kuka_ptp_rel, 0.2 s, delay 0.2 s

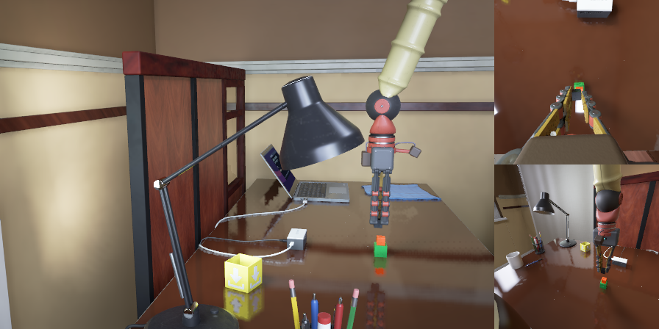R joints -37 28 31 100 1 20 -9, 437 306 860, 0 0 -100, 71 -70 -1, 20. Torso joints 305. Camera -303 1208 1187, 82 -55 -17, -56 -83 -1

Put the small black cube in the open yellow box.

PTP_REL {A1 -2.87, A2 3.56, A3 -2.07, A4 -5.32, A5 0.92, A6 4.10, A7 4.72}
GRIP(14.7)
